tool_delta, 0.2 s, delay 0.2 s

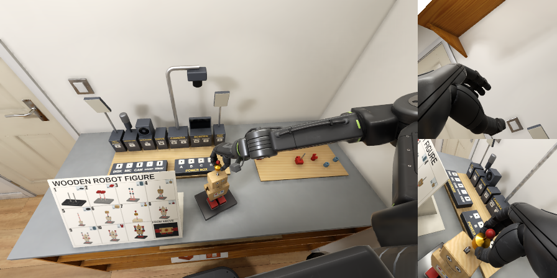R 35 496 322, -15 98 -10, -66 -2 75, 18, tips 13 24 103, 20 56 105, 5 53 105, -8 36 47, -18 35 43. L -441 171 242, 1 59 80, 26 77 -58, 50, tips 13 -8 104, 17 -71 106, 3 -70 105, -11 -71 102, -23 -72 92. Base. Head -12 48. Camera 1600, 0 74 67, 100 0 0

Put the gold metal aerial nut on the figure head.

R508492507499501500485t500512496i499494498m500493497r500499500l500500500 L500500500t500500500i500500500m500499500r500500500l500500500 B500500500
